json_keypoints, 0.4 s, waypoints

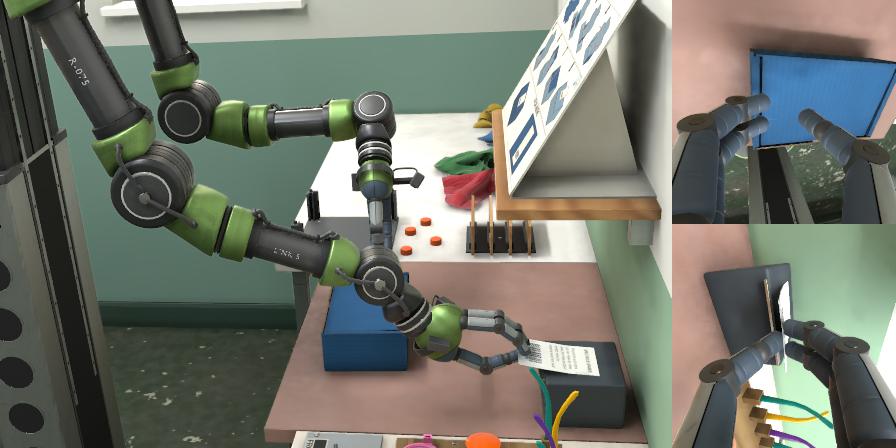R 710 -196 93, 97 -5 -23, 23 -1 97, 0, tips 0 -7 146, 12 7 146, -12 7 147. L 495 85 135, 3 -24 -97, 0 -97 24, 26, tips 0 22 145, 12 -21 146, -12 -21 147. Base. Camera 600 -1322 776, -12 91 -39, 99 10 -7
{"right": {"points": [593.7, -190.3, 120.7, 708.1, -195.9, 83.4, 712.7, -196.1, 102.9], "thumb": [0.0, -7.3, 145.7], "index": [11.5, 7.1, 146.3], "middle": [-11.5, 6.6, 146.7]}, "left": {"points": [491.1, 114.3, 251.5, 494.9, 63.0, 140.7, 495.1, 107.5, 129.6], "thumb": [0.0, 22.0, 145.3], "index": [11.5, -20.7, 146.5], "middle": [-11.5, -21.1, 146.9]}, "base": [0.0, 0.0, 0.000]}

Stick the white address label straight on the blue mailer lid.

{"right": {"points": [517.0, -176.4, 187.0, 629.6, -181.8, 144.5, 635.2, -182.1, 164.1], "thumb": [0.0, -3.2, 143.7], "index": [11.5, 5.5, 145.8], "middle": [-11.5, 3.9, 145.7]}, "left": {"points": [489.4, 114.2, 252.4, 493.3, 62.7, 141.6, 493.5, 107.8, 130.4], "thumb": [0.0, 22.1, 145.3], "index": [11.5, -21.1, 146.5], "middle": [-11.5, -20.8, 146.8]}, "base": [-0.1, -0.1, 0.000]}
